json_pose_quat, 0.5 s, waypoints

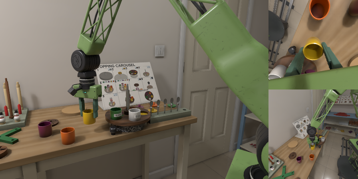R 734 63 81, 0 0 -100, 94 34 0, 53. Base. Camera 122 526 376, 60 -77 -23, -79 -61 0
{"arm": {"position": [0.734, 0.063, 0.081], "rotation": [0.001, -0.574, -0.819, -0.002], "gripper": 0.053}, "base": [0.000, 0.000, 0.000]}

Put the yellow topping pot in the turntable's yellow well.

{"arm": {"position": [0.708, 0.015, 0.194], "rotation": [0.003, -0.427, -0.904, -0.002], "gripper": 0.043}}
